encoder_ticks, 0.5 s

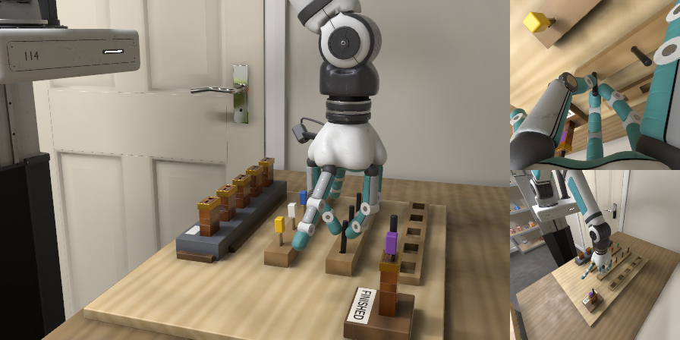R joints -5 54 90 0 36 -3, 638 52 77, 0 0 -100, 99 14 0, 8, tips 0 -11 147, 111 -36 131, 7 10 147, -8 11 147, -112 -36 130. Torso joints 809. Base. Camera 853 -639 343, -44 86 -25, 89 46 -1
1991,2659,3073,2049,2457,2014,8,0,-11,147,111,-36,131,7,10,147,-8,11,147,-112,-36,130,809,0,0,2048

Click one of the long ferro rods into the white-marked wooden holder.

1990,2637,3083,2049,2469,2014,0,0,9,135,109,-35,133,-5,-6,136,3,-4,137,-109,-36,133,809,0,0,2048
